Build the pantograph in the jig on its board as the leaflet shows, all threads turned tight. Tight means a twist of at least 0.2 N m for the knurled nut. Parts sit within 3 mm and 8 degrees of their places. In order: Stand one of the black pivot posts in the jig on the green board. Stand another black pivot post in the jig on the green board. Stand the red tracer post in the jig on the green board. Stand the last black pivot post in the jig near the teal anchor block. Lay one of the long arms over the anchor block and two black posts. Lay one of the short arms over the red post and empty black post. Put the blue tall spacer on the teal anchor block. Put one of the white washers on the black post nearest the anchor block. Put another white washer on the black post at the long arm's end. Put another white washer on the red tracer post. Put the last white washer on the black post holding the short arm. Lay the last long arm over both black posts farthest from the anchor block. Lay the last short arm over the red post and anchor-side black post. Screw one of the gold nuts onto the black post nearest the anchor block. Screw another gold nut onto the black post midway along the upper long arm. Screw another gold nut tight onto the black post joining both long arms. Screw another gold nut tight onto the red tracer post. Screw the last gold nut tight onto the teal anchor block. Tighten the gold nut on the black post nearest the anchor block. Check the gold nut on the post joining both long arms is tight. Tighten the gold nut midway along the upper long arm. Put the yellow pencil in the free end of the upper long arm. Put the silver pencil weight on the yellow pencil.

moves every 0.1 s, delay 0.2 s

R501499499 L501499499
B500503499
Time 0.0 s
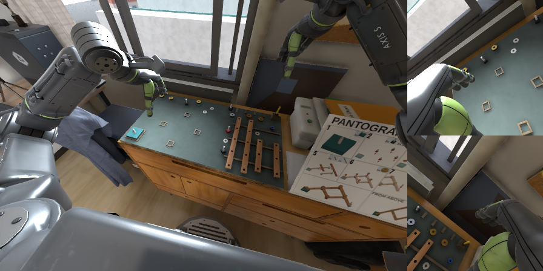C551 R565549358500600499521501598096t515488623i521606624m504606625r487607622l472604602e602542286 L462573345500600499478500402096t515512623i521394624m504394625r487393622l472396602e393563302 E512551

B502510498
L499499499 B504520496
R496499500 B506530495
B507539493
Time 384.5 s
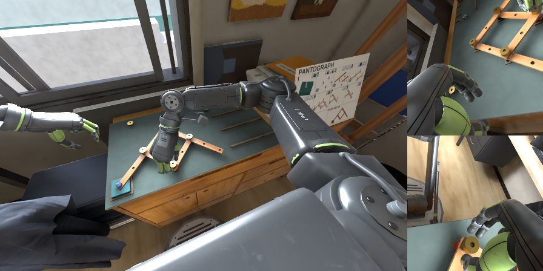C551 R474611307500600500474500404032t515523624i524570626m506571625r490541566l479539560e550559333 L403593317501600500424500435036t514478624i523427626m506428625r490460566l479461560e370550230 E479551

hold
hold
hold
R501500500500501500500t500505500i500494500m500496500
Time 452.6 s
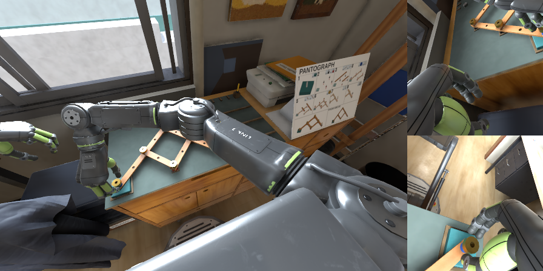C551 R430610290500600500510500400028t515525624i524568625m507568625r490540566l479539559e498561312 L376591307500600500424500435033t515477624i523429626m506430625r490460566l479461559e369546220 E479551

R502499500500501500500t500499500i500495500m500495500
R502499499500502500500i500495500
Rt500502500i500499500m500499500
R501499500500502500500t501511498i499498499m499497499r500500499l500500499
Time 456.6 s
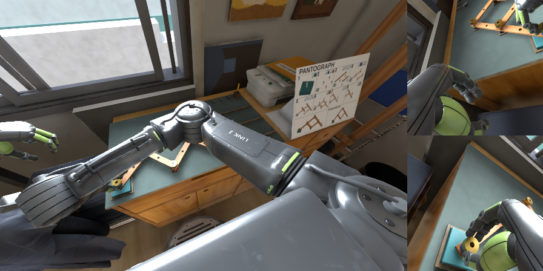C551 R430610290500600500480500598021t515527625i524562626m506564626r490543556l478542551e496562311 L376592307500600500424500435033t515477624i523429626m506430625r490460566l479461559e370546220 E479551

R502499499500450500500i500507500m500505500r500499504l501498506e535499527
R501499499500448500500t500499500i500504500m500502500r500498507
R501499499500448500500l500499502
R501498498500448501500r500500503l500500502
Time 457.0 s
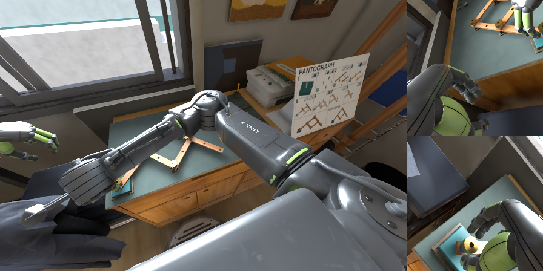C551 R430611290501600500428501569034t515522625i524571626m506571626r490541560l478540555e506560320 L376592307500600500424500435033t515477624i523429626m506430625r490460566l479461559e369547220 E479551

R501498498500451501500r500500502l500500502
R501499499500455500500r500500502l501499502
R501499500499458500500r500500502l501500502
R501498500499460501500
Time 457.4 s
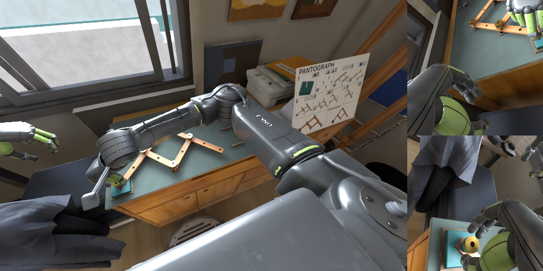C551 R430610290501600501400501502033t515523625i524571626m506570626r490541564l478539558e520560327 L376592307500600500424500435033t515477624i523429626m506430625r490460566l479461559e369547220 E479551

R501498500500460501500r500500501l500500501
R501499499500459500500
R501500499500458500500e479510489
R501499499500454500500
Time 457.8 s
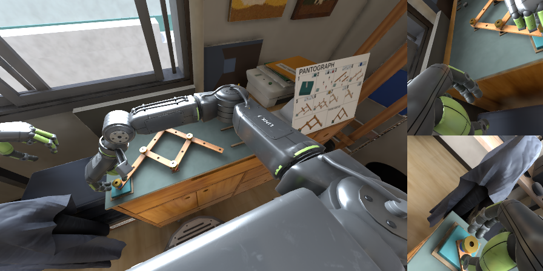C551 R430610290500600501417501445033t515523625i524571626m506570626r490541566l479539560e521561327 L376592307500600500424500435033t515477624i523429626m506430625r490460566l479461559e369547220 E479551

R502498499500453500500
R502498498500469501500
R502499499500489501500
hold
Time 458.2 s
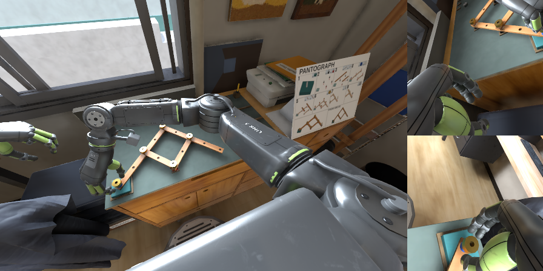C551 R430610290500600500467500406033t515523625i524571626m506570626r490540566l478539560e510564321 L376592306500600500424500435033t515477624i523429626m506430625r490460566l479461559e369547220 E479551

R502499500
Rt500506500i500494500m500494500
hold
R501500499501501499500t500506500i500494500m500494500
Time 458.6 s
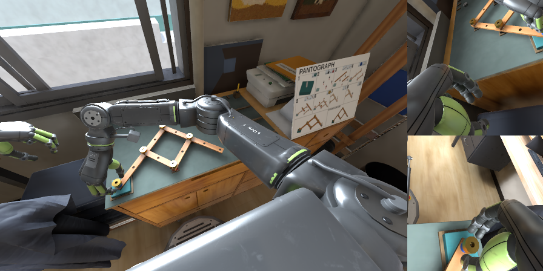C551 R430610290499600500471500404033t515523625i524571626m506570626r490540566l478539560e508564320 L376591307500600500424500435033t515477624i523429626m506430625r490460566l479461559e369546220 E479551

Rt500501500i500494500m500494500
R501500499500501500500i500494500m500494500
Ri500494500m500499500
R501499500500502500500t501508498i499498499m500498498
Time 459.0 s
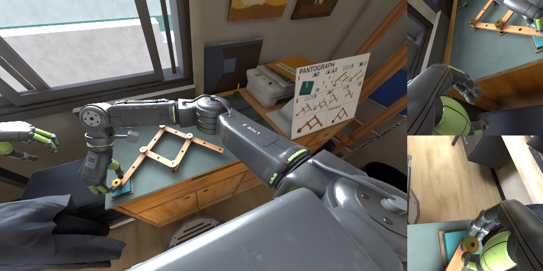C551 R430610290500600501470501405022t515527625i524563626m506563626r490540566l478539560e508564320 L376592307500600500424500435033t515477624i523429626m506430625r490460566l479461559e369546220 E479551

Rt501516496i499496498m500495497r500500498l501501498
R502500500500502501500t502521494i498493497m500492496r500500497e502497502
R501499500500507501500t501516496i499493498l501500497
R501499499500514500500m500493497r500500497l501500497
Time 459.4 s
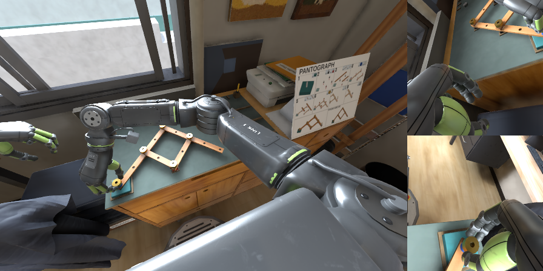C551 R430610290501600500468501405020t515528624i524562626m506562625r490541565l479539559e508564320 L376592307500600500424500435033t515477624i523429626m506430625r490460566l479461559e369547220 E479551

R501499499500523500500r500500497
R501499500500529500500l500500498
R501499500500531501500t502515496r500500497l500500498
R501499500500532501500e517486510
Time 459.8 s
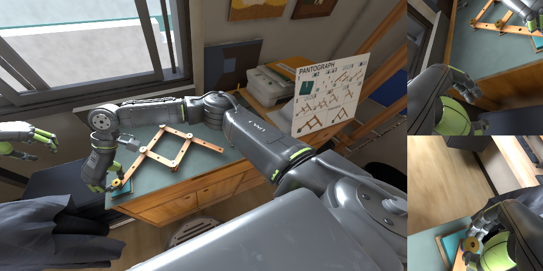C551 R430610290501600500444501417019t514528624i524561626m507563625r490540561l479540555e513563323 L376591307500600500424500435033t515477624i523429626m506430625r490460566l479461559e369546220 E479551

R500499500500533501500m499492497r500501497l500501498
R500499500500532500500
R501499500499532500500
R501499500500533500500t502515496r500501498l500501498
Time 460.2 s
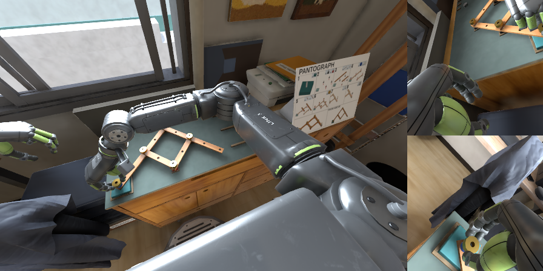C551 R430611290500600501412500452019t515528624i524561626m507563625r490541558l479540553e520558328 L376592307500600500424500435033t515477624i523429626m506430625r490460566l479461559e369547220 E479551

R501499500500533500500
R501499500500533501500t503515496
R501499500500533501500r499501499
R500499500500533500500
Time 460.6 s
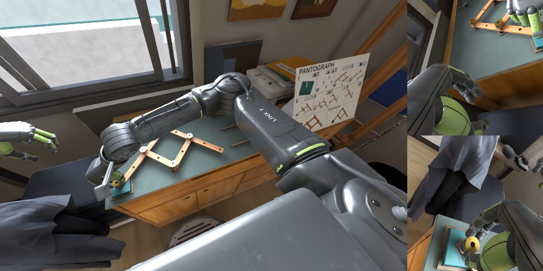C551 R430611290501600500400501498019t515528624i524561626m506563625r490542556l478541551e521553328 L376592307501600500424500435033t515477624i523429626m506430625r490460566l479461559e369547220 E479551

R500499500500532500500t502515496e482519490
R501499500500532501500r500501500e481531487
R501499500500532501500t502517495i498493497
R501499500500532500500t502519494i498492497m499491497
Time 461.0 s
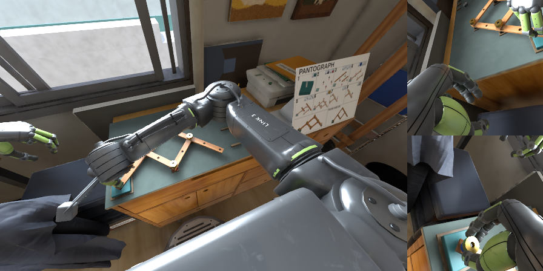C551 R430611290500600500411500546019t515528625i524561626m506562625r490542556l478541551e515557325 L376592307500600500424500435033t515477624i523429626m506430625r490460566l479461559e369546220 E479551

R501499500500533500500t502515496i499494498m500493498
R501499500500533500500t502516495m500492497e474499481
R501499501500532500500i499493498
R502499500500531500500t503518494m499491496
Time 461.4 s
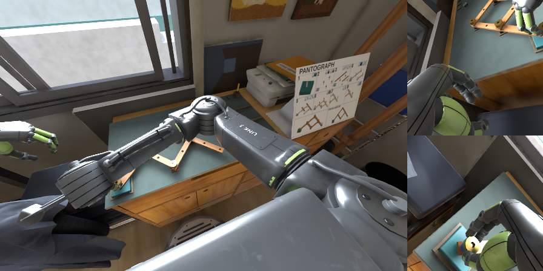C551 R430610290500600500443500582018t515529624i524561625m506563626r490543556l478541551e506563319 L376591307500600500424500435033t515477624i523429626m506430625r490460566l479461559e369546220 E479551

R502499500500532500500t503520494i498492497m499491496e477495480
R501499500500530500500t503518495e479487482
R501498500501519500500t502515496i498494498m500493497
Ri499494498
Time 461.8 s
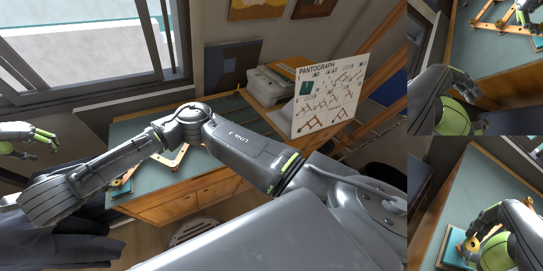C551 R430610290500600500487500599018t515529624i524561625m506562625r490543556l478541551e496563311 L376592307500600500424500435033t515477624i523429626m506430625r490460566l479461559e370546220 E479551

R502499500
Rt502515496
Rt501511497i499495498m500495498
R501498500500499500500t500504499i499498499m500498499
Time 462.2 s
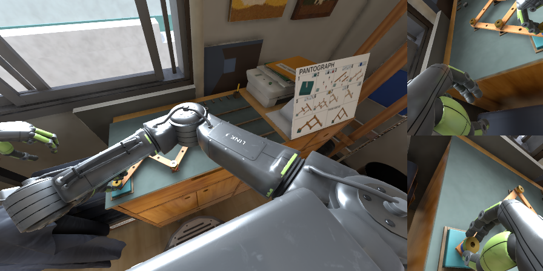C551 R430611290500600500498500600019t515528624i524561625m506562625r490543556l478541551e493561308 L376592307500600500424500435033t515477624i523429626m506430625r490460566l479461559e370547220 E479551

R501498500500497500500t500499500i500501500m500501500
R502498500500496500500t500497500i500503500m500503500
R502498499500493500500t500496500i500505500m500505500
R501499499500476500500t500495500i500508500m500507500r500498503l500500503
R500499499500457500500t500497500r500497504l500499503e526487526
